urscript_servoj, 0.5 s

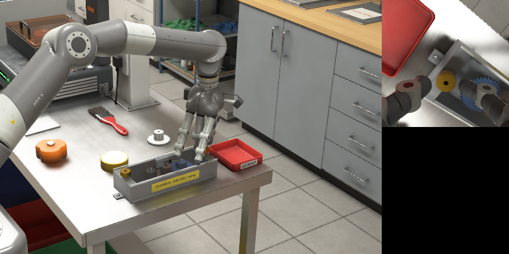R joints -22 52 -31 59 -1 89 118, 759 87 92, 0 1 -100, -86 -50 0, 33, tips 0 -30 176, 30 125 157, 0 27 178, -30 125 157. Torso joints 742. Camera -233 -1142 919, 55 71 -44, 80 -60 2
servoj([-0.3839, 0.9131, -0.5409, 1.0271, -0.0138, 1.5534, 2.0651])
rq_move(199)
set_thumb([0.000, -0.030, 0.176])
set_index([0.030, 0.125, 0.157])
set_middle([0.000, 0.027, 0.178])
set_ring([-0.030, 0.125, 0.157])
set_torso([0.742])

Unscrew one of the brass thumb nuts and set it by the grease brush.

servoj([-0.3846, 0.9221, -0.5367, 1.0397, -0.0013, 1.5254, 2.0697])
rq_move(200)
set_thumb([0.000, -0.029, 0.176])
